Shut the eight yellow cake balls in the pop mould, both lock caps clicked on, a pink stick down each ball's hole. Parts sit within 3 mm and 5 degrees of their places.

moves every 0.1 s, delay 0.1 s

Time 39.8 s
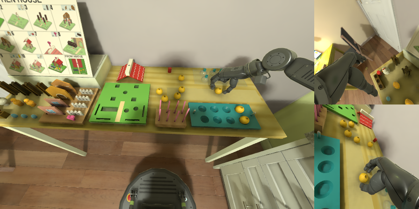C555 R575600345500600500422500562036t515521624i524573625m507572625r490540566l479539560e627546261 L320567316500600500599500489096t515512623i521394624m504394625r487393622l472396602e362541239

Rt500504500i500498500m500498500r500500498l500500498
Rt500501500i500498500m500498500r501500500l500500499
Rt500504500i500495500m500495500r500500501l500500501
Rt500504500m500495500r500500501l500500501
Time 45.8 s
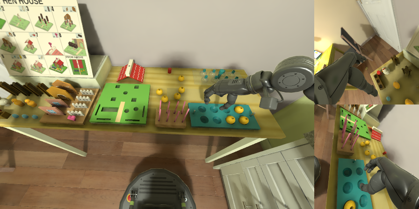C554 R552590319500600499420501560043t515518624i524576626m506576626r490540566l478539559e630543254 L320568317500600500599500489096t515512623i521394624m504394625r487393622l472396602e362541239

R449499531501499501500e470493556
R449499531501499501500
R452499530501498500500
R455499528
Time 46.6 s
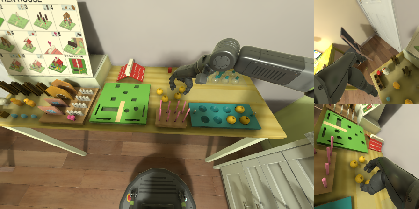C555 R523592337500600500419501558043t515518624i524576626m506576626r490540566l478539559e610541283 L320567316500600500599500489096t515512623i521394624m504394625r487393622l472396602e363541239

hold
hold
hold
hold
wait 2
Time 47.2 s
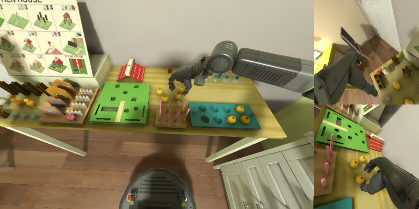C555 R523593337500600500419500558043t515518624i524576626m506576626r490540566l478539559e610541283 L320567316500600500599500489096t515512623i521394624m504394625r487393622l472396602e362541239

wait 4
R501502499
R501507499
R501514499e499504501
R501517499e499505501
R501515499e499505501
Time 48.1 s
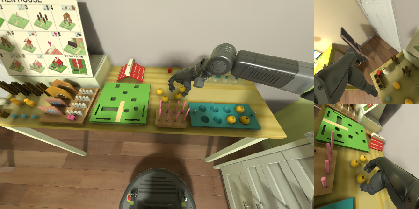C555 R523596337500600500419500558043t515518624i524576626m506576626r490540566l478539559e610543283 L320567316500600500599500489096t515512623i521394624m504394625r487393622l472396602e362541239

R501511499t500504500i500496500m500496500e499505501
R501505499t500509500i500491500m500491500
R501502499t500503500i500498500m500498500
Rt500505499i500497499m500497499r500500499l501500499
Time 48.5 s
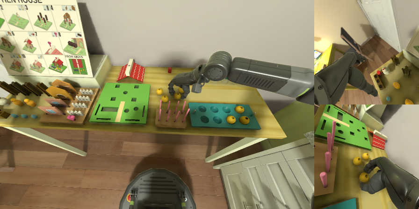C555 R523600337500600500419500558032t515523625i524570626m506571626r490540566l478539559e610544283 L320568316500600500599500489096t515512623i521394624m504394625r487393622l472396602e362541239

Rt500503500i500495500m500495500r500500501l501500500
Rt500504500i500495500m500494500r500500501
Rt500498500i500498500m500495500l500500501
Rt500504499m500499499r500500499
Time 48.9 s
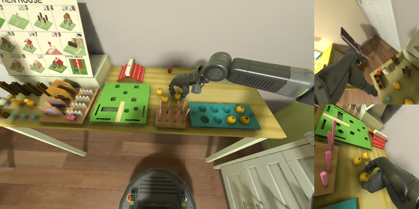C555 R523601337500600500419500558028t515524625i524568626m506567626r490540566l479539559e610544283 L320568316500600500599500489096t515512623i521394624m504394625r487393622l472396602e362541239

Rr500500497l500500498
Rt501507499i499498500m500499499
R501496499r500500497l500500497
R501489499
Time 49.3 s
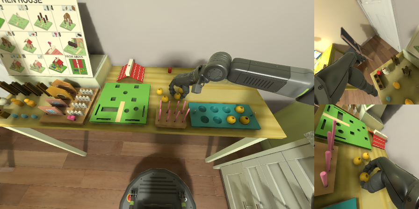C555 R523600337500600500419500558027t515526624i523568626m506568626r491540563l479539557e610544283 L320568316500600500599500489096t515512623i521394624m504394625r487393622l472396602e362541239

R505479496t500504499i500497499r499501498l500501498
R512470490
R524471480
R537482470
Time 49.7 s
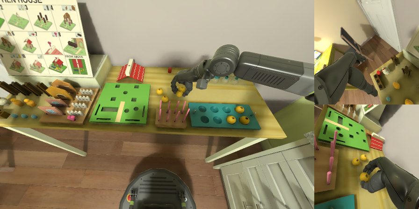C555 R527591334500600500419500558027t515526624i524567625m506568625r490541561l478540556e614541279 L320568316500600500599500489096t515512623i521394624m504394625r487393622l472396602e363541239

R546493462e538501453
R550499459e537501446
R549499459
R548499459499499500500
